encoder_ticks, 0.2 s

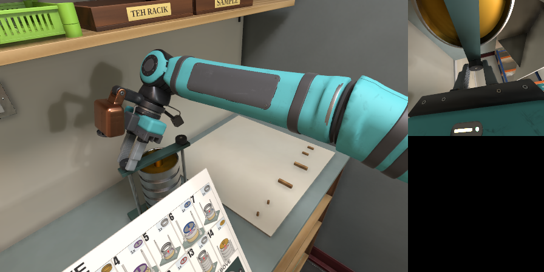R joints -17 12 81 38 85 -87, 716 348 1053, -13 59 -79, -98 -21 1, 30. Base. Camera 252 413 1407, 71 -43 -56, -54 -84 -3
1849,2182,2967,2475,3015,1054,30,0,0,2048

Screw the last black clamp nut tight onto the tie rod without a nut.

1820,2100,3068,2406,2766,1385,21,0,0,2048
